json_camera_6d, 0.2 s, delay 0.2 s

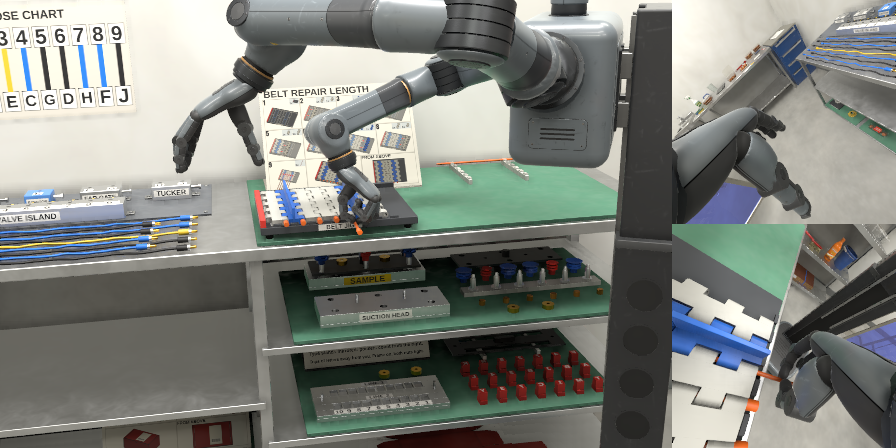R 43 2 1787, -23 93 29, 96 26 -7, 0, tips 17 37 108, 24 52 110, 6 45 64, -14 43 56. L -185 -103 1294, 3 95 31, 100 -4 3, 96, tips 17 13 122, 29 -106 123, 6 -107 125, -18 -107 121. Base. Camera 598, -3 -95 -31
{"right": {"position": [0.043, 0.002, 1.787], "rotation": [0.142, -0.266, 0.953, 0.962, 0.262, -0.070], "gripper": 0.000, "thumb": [0.017, 0.037, 0.108], "index": [0.024, 0.052, 0.110], "middle": [0.006, 0.045, 0.064], "ring": [-0.014, 0.043, 0.056]}, "left": {"position": [-0.185, -0.103, 1.294], "rotation": [-0.037, -0.309, 0.950, 0.999, -0.042, 0.025], "gripper": 0.096, "thumb": [0.017, 0.013, 0.122], "index": [0.029, -0.106, 0.123], "middle": [0.006, -0.107, 0.125], "ring": [-0.018, -0.107, 0.121]}, "base": [0.000, 0.000, 0.000]}

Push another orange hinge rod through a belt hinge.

{"right": {"position": [0.041, -0.002, 1.796], "rotation": [0.143, -0.268, 0.953, 0.962, 0.262, -0.070], "gripper": 0.000, "thumb": [0.018, 0.041, 0.106], "index": [0.024, 0.048, 0.107], "middle": [0.006, 0.045, 0.063], "ring": [-0.013, 0.043, 0.056]}, "left": {"position": [-0.185, -0.103, 1.294], "rotation": [-0.037, -0.309, 0.950, 0.999, -0.042, 0.025], "gripper": 0.096, "thumb": [0.017, 0.013, 0.122], "index": [0.029, -0.106, 0.123], "middle": [0.006, -0.107, 0.125], "ring": [-0.018, -0.107, 0.121]}, "base": [0.000, 0.000, 0.000]}
